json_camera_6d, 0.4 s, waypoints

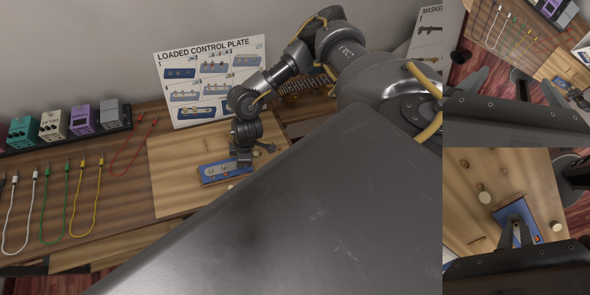R 71 52 766, 0 50 87, 2 87 -50, 15. L -519 -59 319, 0 50 87, 81 -51 29, 110. Head -36 60. Camera 747, 0 -50 -87
{"right": {"position": [0.071, 0.052, 0.766], "rotation": [1.000, -0.017, 0.005, 0.017, 0.865, -0.501], "gripper": 0.015}, "left": {"position": [-0.519, -0.059, 0.319], "rotation": [-0.582, -0.706, 0.404, 0.813, -0.505, 0.289], "gripper": 0.110}, "head": [-0.621, 1.051]}

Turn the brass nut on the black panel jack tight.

{"right": {"position": [0.071, 0.053, 0.767], "rotation": [0.600, 0.692, -0.401, -0.800, 0.522, -0.296], "gripper": 0.012}, "left": {"position": [-0.519, -0.059, 0.318], "rotation": [-0.589, -0.702, 0.402, 0.808, -0.511, 0.292], "gripper": 0.110}, "head": [-0.621, 1.051]}
